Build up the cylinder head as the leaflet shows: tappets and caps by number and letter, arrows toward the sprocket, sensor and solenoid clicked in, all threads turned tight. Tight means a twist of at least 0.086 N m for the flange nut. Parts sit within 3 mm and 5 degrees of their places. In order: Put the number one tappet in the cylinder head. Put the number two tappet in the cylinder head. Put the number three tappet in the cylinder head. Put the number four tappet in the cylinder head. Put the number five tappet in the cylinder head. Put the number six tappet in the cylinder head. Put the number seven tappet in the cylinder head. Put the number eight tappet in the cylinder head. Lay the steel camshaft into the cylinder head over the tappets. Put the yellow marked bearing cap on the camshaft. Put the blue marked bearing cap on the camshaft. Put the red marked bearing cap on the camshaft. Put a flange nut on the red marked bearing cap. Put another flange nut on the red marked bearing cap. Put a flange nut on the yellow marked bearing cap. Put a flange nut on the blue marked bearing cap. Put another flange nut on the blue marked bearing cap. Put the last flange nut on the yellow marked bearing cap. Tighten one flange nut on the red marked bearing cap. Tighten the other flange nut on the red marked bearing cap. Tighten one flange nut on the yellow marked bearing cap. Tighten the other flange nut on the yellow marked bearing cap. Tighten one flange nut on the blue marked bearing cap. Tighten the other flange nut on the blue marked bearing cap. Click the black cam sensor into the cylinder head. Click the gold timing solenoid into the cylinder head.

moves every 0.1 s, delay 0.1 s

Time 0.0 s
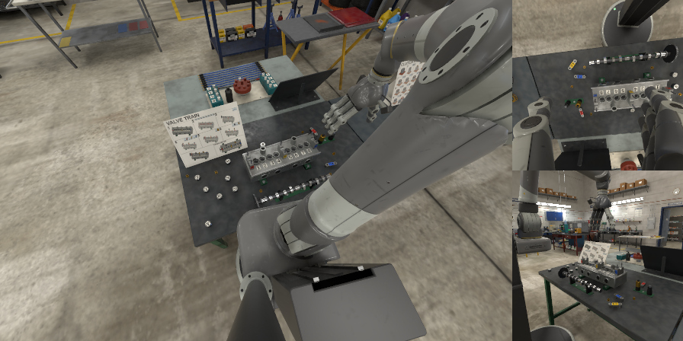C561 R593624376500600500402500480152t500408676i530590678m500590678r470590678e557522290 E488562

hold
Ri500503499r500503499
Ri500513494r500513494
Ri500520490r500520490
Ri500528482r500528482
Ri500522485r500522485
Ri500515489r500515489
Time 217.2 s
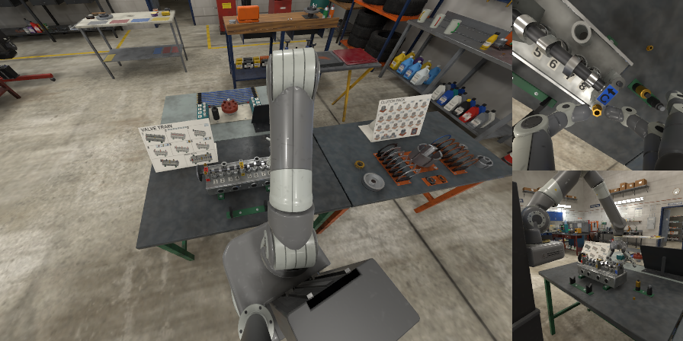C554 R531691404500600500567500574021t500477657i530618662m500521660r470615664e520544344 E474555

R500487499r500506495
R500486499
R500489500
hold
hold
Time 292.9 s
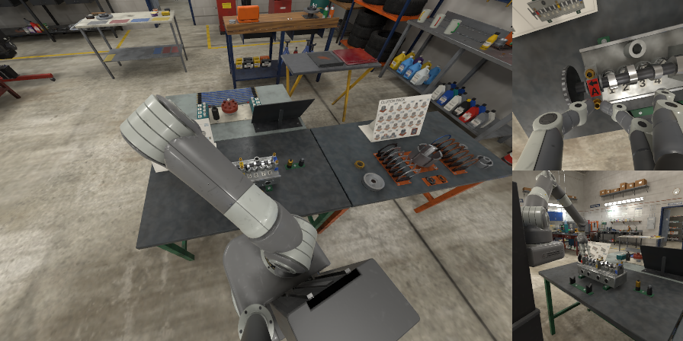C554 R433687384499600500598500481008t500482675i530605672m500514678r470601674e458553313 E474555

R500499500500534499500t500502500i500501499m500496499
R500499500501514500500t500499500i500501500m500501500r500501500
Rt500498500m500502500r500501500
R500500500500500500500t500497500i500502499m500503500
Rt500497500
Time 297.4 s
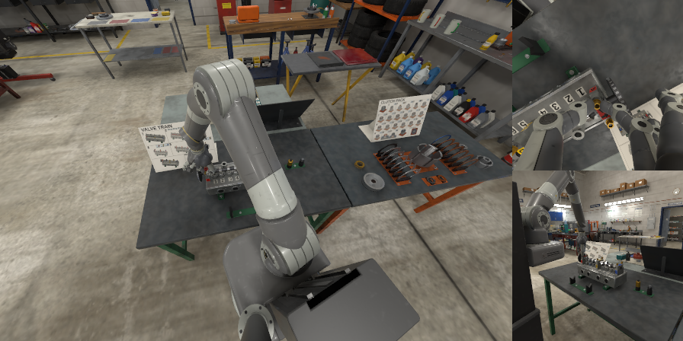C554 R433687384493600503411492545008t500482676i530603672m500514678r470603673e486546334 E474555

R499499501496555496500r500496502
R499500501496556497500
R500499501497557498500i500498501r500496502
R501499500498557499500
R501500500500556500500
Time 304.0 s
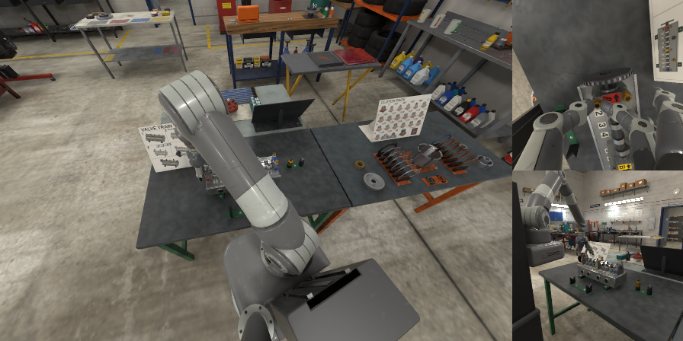C554 R433687384500600500519500598008t500483676i530597676m500514678r470595676e471548325 E474555

R500500500500557500500i500498500
R500500499500557500500
R500500499500557500500
R500500499500557500500
R500500499500556499500
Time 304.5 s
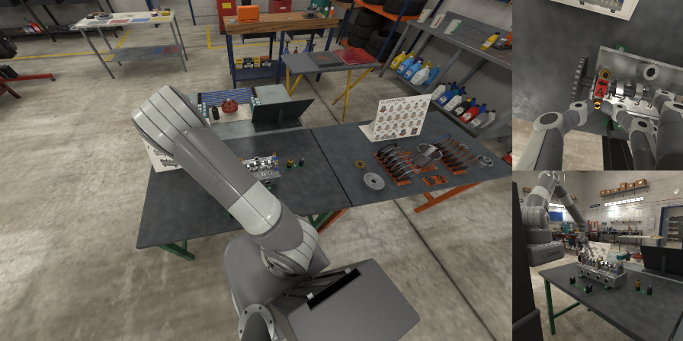C554 R433687384499600500596501527008t500483676i530594676m500514678r470595676e461551316 E474555

R500500499500556499500
R500500500500546500500t500504499m500494498
R500500500500525500500t500501500m500499500
R500500500500508500500t500499500m500501500
Rt500497500m500503500
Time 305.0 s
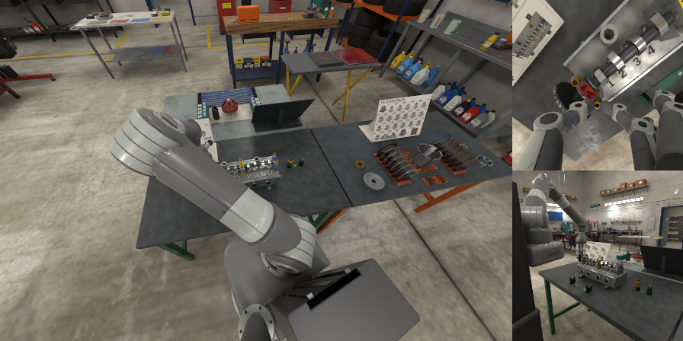C554 R433687384500600500582500443009t500482676i530595676m500515678r470595676e453557309 E474555

Rt500496500m500503500
hold
R501500500i500509496m500502500r500508496
Ri500516492m500502500r500517491
R501500500500498500500i500521488r500517491
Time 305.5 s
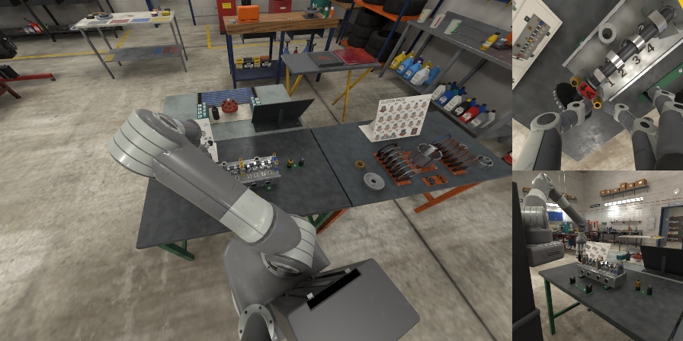C554 R433687384500600500582500442017t500479676i530596675m500518678r470596675e453557309 E474555

R500499500500479500500i500518488r500516489
R500499500500456500500i500514489r500514490
R500499501500445500500i500509493r500511491
R501499501500443500500i500506495
R500499500500444500500r500503497
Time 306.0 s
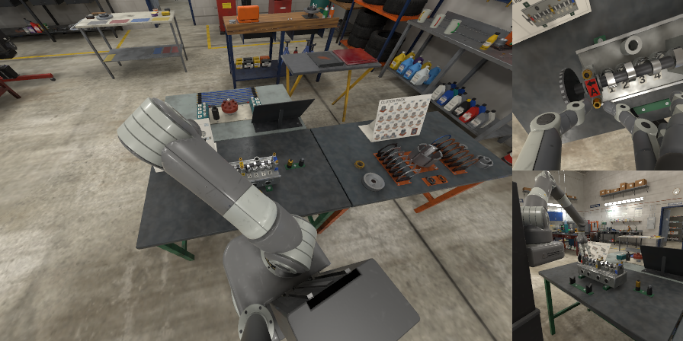C554 R433687384500600500600500495018t500478676i530622659m500520678r470621660e458553313 E474555

R500499500500444500500r500502498
R500499500500444500500
R500500501500444500500
R499500500499444500500
R499500500500444500500
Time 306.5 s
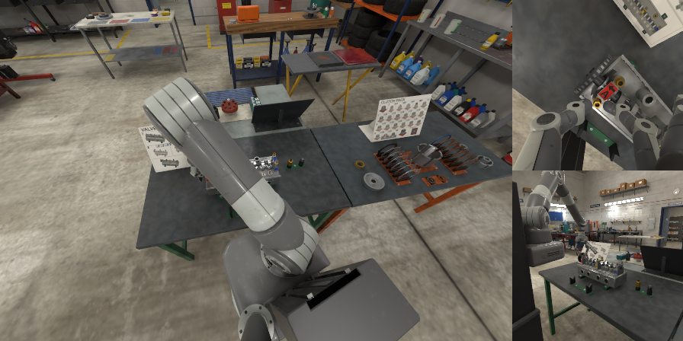C554 R433686384500600501550499586018t500478676i530624657m500520678r470624657e468549322 E474555

R500500500501444501500
R501500499502444501500
R501499500503444502500
R501500499504444503500
R501500499503446503500
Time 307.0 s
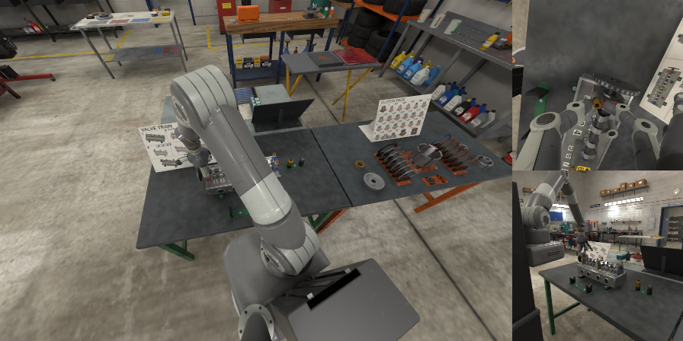C554 R433686384497600503446496584018t500478676i530625657m500520678r470624657e478546329 E474555

R501500500501447502500
R500500501500448501500
R500500501500449500500
R500500500500448499500
R500501500501446498500t500501500m500499500
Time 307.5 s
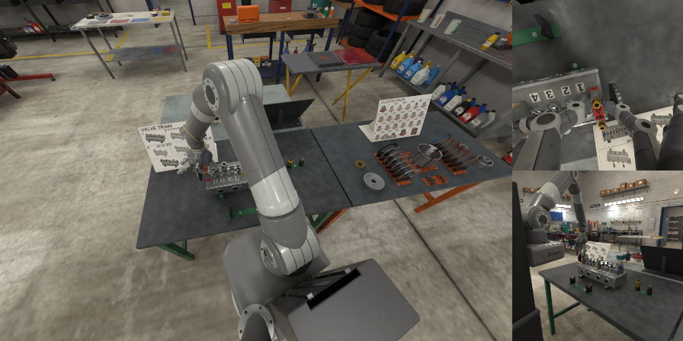C554 R433686384492600500400492496018t500478676i530625657m500520678r470624657e490547338 E474555

R499500501502444497500t500505500m500495500
R499501499503444496500
R500501499504445497500t500505500m500495500
R500501499502446498500t500500499m500494500
R500501499501458499500t500503498i500499501m500496498r500499501
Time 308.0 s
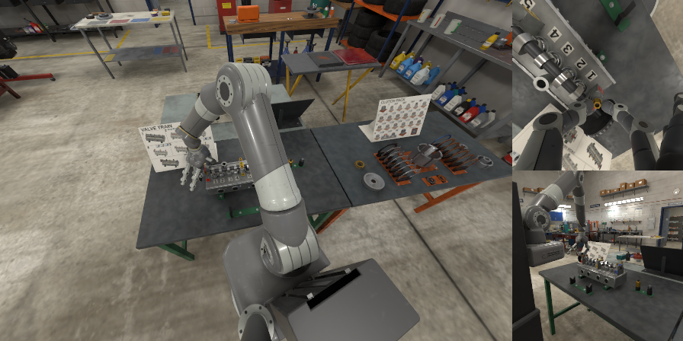C554 R433687384499600500456499410012t500481676i530625657m500516679r470624657e495551345 E474555

R500501500500479500500t500506497i500495504m500492496r500496504
R500500500500506500500t500509497i500493506m500489495r500493506
R499500500500534500500i500492506r500493506
R500500500499550501500i500492506r500492506
R500500500497555502500i500492506r500492506
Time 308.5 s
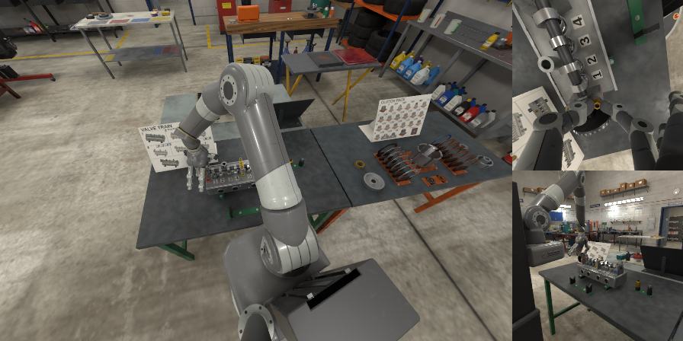C554 R433687384500600500471500404008t500483675i530618662m500514678r470619662e495552346 E474555

R501500500496556504500i500492505r500492506e493494491
R501500500497557504500i500492505r500492505
R501499500498556503500i500492505r500492505
R500500499499553502500i500492505r500492505
R500500499500551501500i500492505r500492505
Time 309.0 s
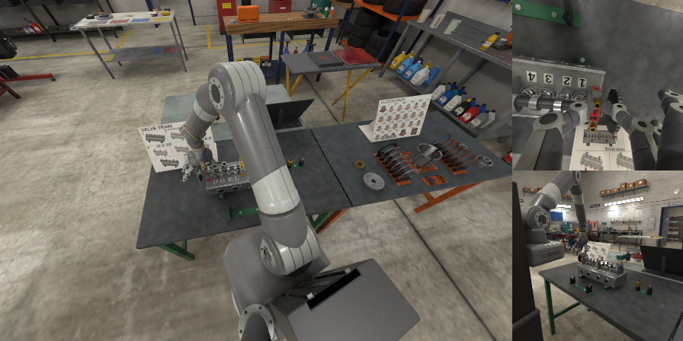C554 R433687384493600499402493481008t500483675i530607670m500514678r470607670e491548340 E474555

R500500499500552500500i500492504r500493504
R499500499499553499500i500494503r500496502
R499500500498555497500
R499500501496556496500i500497501m500489495r500499500
R499500501496556497500
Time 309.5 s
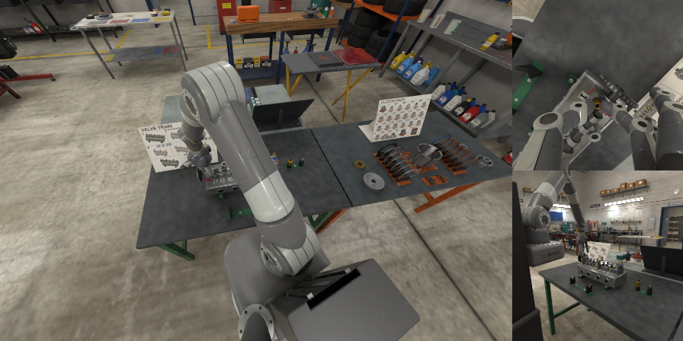C554 R433687384496600504434495575008t500483675i530597676m500514678r470599675e480546330 E474555

R500500501497556499500r500498501
R500499500499556500500r500497501
R500500500500556500500
R501500500500556500500
R501499500500556500500
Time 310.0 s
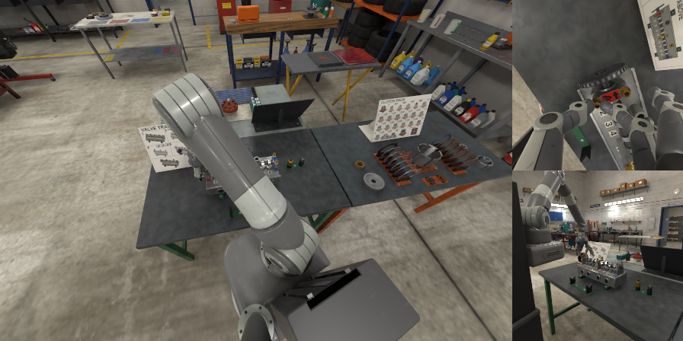C554 R433687384500600500536500593008t500483675i530594676m500514678r470595676e469549323 E474555

R501500499500556500500
R500500499500556500500
R500500499500556500500
R500499499500556500500
R500500499500556499500
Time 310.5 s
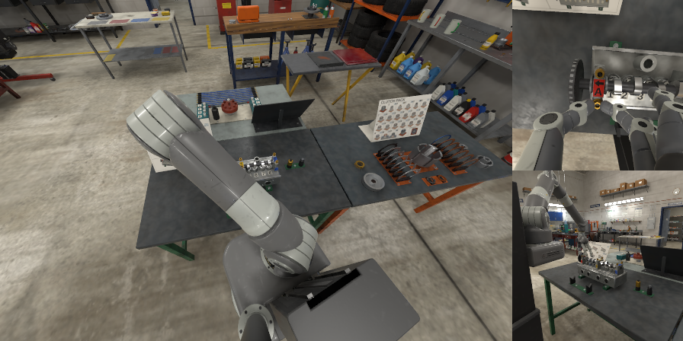C554 R433687384499600500599501511008t500483675i530594676m500514678r470595676e460553315 E474555

R500500499500551499500t500505498m500492497
R500499499500531500500t500501499m500498499
R501499500500511500500t500499500m500501500
R501500500500503500500t500498500m500502500
Rt500497500m500503500
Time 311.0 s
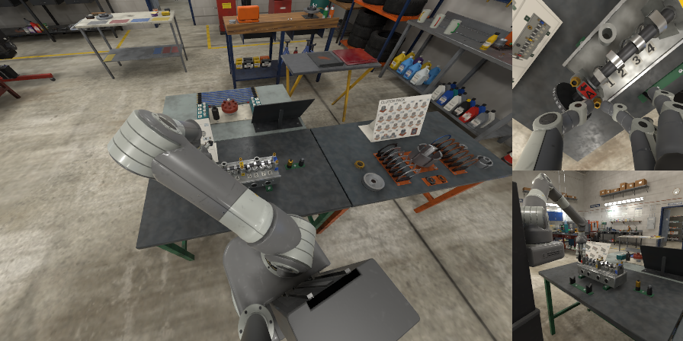C554 R433687384500600500582500442010t500482676i530594676m500515678r470595676e452557309 E474555

Rt500497500m500503500
hold
R500500500500494500500i500511494m500502500r500511494
R500499500500472500500i500520489r500519489
R501499501500452500500i500520489r500520488
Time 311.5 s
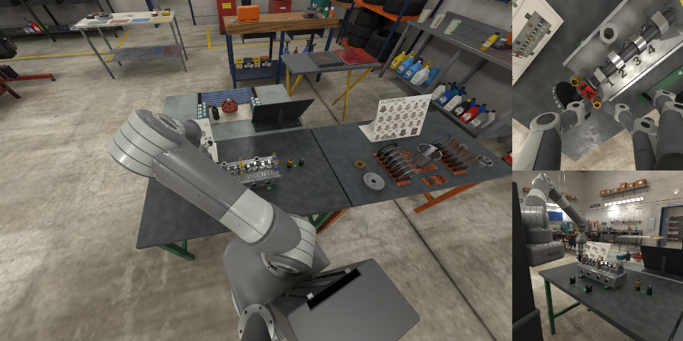C554 R433687384500600500586500450017t500478676i530599674m500519678r470600674e453557309 E474555

R501499501500444500500i500515490m500501500r500518488
R500499501500443500500i500512491r500511492
R499499500500443500500i500509493r500508493
R500499500500443500500i500506495r500505496
R500499500500443500500i500502498
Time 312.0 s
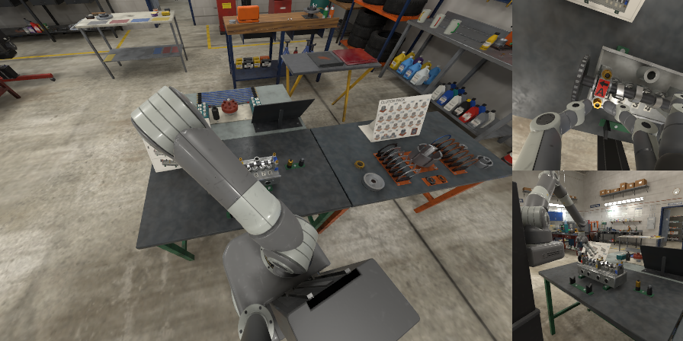C554 R433687384500600500585500553018t500478676i530623658m500520678r470622659e462551317 E474555

R500500500500443500500
R500500500500444500500i500503497
R500500500500444500500
R500500500501443500500
R500500500502443501500i500504496
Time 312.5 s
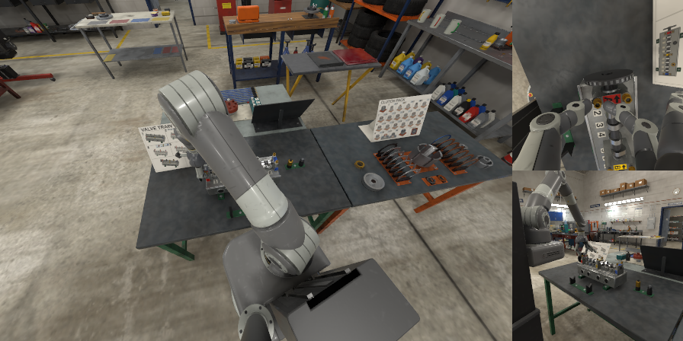C554 R433687384500600501490499600018t500478676i530622660m500520678r470625657e472548325 E474555

R501499499503444502500
R501500499504444503500
R501500500503446503500i500504496
R501500501501448502500i500503497
R500500501500448500500
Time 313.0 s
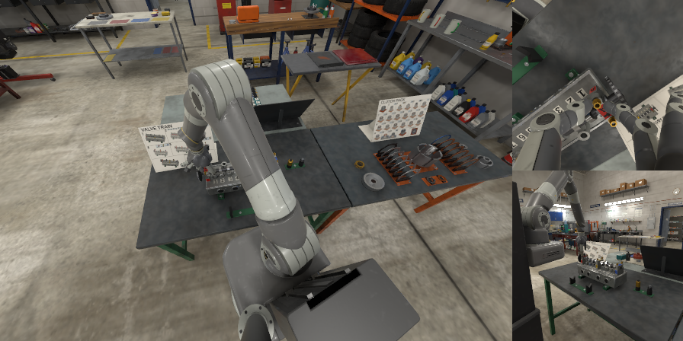C554 R433687384493600504408492538018t500478676i530622659m500520678r470625657e484545333 E474555

R500500500499448500500
R500500500500447499500i500503497
R500500501501445497500t500501500m500499500
R499500500502444496500t500505500m500495500
R499501499504444496500
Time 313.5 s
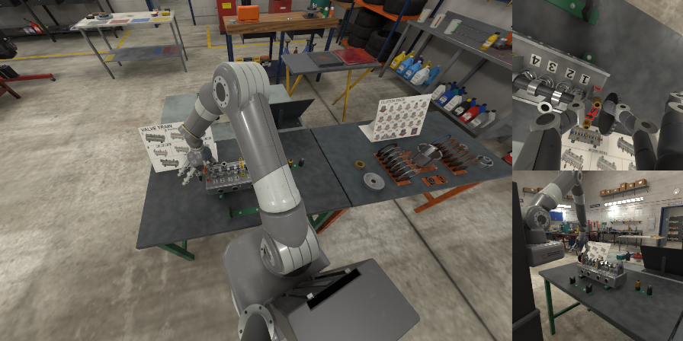C554 R433687384496600498421495439018t500479676i530621661m500519678r470625657e493549342 E474555

R500501499504445497500t500505500m500495500
R500501498501445499500t500499500m500499500
R500501500500459500500t500503499m500496499
R500501500500481500500t500506498i500501499m500492497r500496503
R500501499500509500500t500508497i500496503m500489495r500492507
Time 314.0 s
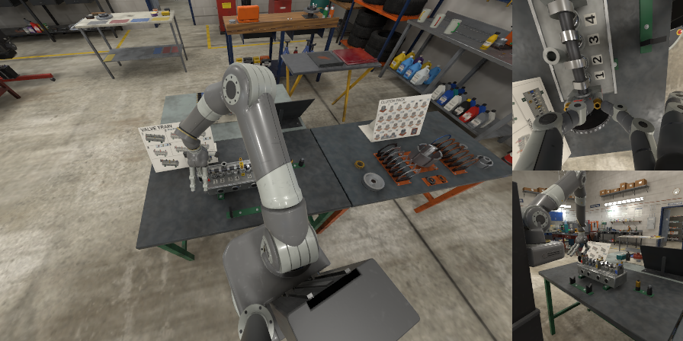C554 R433687384500600500501500400010t500482676i530620661m500515678r470625657e497552347 E474555

R499500499500537500500i500493506r500492507
R499500500499552500500t500508497i500493505m500490496r500492506
R500500501497557502500i500495503r500492506
R501500501496557504500i500496503r500492505
R501500500497557504500i500493504r500492505
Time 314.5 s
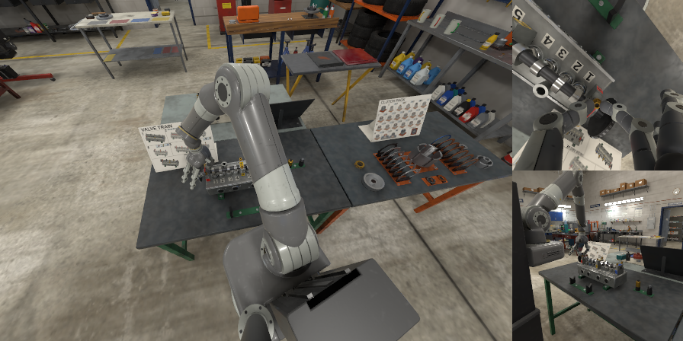C554 R433687384497600498428497430008t500482676i530610668m500514677r470613667e494551344 E474555

R501500500498556503500i500493504r500492505
R500500499499553502500i500497502r500492505
R500500499500552501500i500496502r500493504
R500500499500552500500
R500500499500552499500i500497501
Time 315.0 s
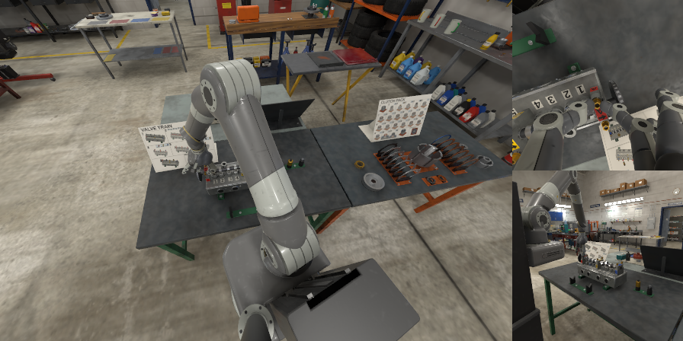C554 R433687384492600502404492528008t500483675i530603673m500514677r470601674e488547337 E474555

R499500500498554498500i500497501m500489496r500498501
R499500501496556497500i500496502r500498501e472505483
R500500501496557497500
R500500501497557498500i500496502
R500500501498557499500
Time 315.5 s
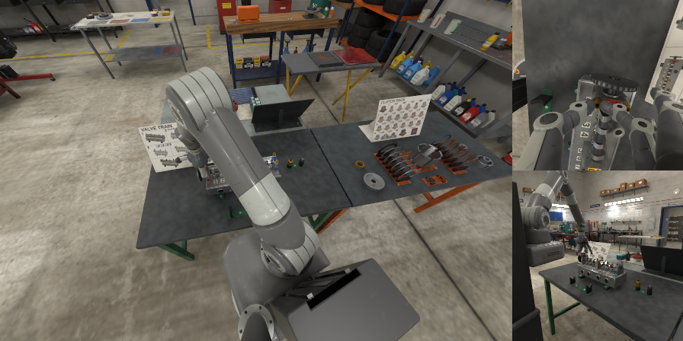C554 R433687384499600501479499598008t500483675i530598675m500514678r470598675e475547327 E474555

R501500500499556500500
R501500500500557500500
R501500499500557500500
R501500499501556500500
R500500499500557500500
